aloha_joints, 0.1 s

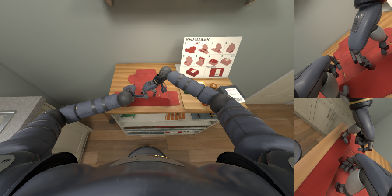R joints 54 22 -68 77 79 -66 -47, 525 -22 901, 1 -9 -100, -1 100 -9, 42, tips 15 19 125, 21 75 126, 4 75 125, -12 76 122, -27 78 109. L joints 43 35 -75 112 6 -78 77, 512 92 920, 17 0 -99, -99 -1 -17, 32, tips 16 -14 108, 16 -79 109, 6 -44 74, -10 -40 66, -22 -39 60. Torso joints 798. Base. Head 0 57. Camera 114 -2 1496, 55 0 -84, 0 -100 0
[0.756, 0.605, -1.300, 1.962, 0.096, -1.367, 1.342, 0.33, 0.016, -0.014, 0.108, 0.016, -0.079, 0.109, 0.006, -0.044, 0.074, -0.010, -0.040, 0.066, -0.022, -0.039, 0.060, 0.943, 0.380, -1.185, 1.344, 1.377, -1.143, -0.819, 0.43, 0.015, 0.019, 0.125, 0.021, 0.075, 0.126, 0.004, 0.075, 0.125, -0.012, 0.076, 0.122, -0.027, 0.078, 0.109, 0.798, 0.000, 0.000, 0.000, -0.002, 0.998]

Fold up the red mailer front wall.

[0.753, 0.613, -1.300, 1.944, 0.096, -1.344, 1.339, 0.31, 0.014, -0.017, 0.109, 0.015, -0.079, 0.109, 0.006, -0.044, 0.074, -0.010, -0.040, 0.066, -0.021, -0.039, 0.060, 0.939, 0.363, -1.205, 1.309, 1.358, -1.144, -0.825, 0.49, 0.015, 0.018, 0.124, 0.021, 0.087, 0.126, 0.004, 0.075, 0.125, -0.012, 0.075, 0.122, -0.027, 0.078, 0.109, 0.797, 0.000, 0.000, 0.000, -0.002, 0.997]
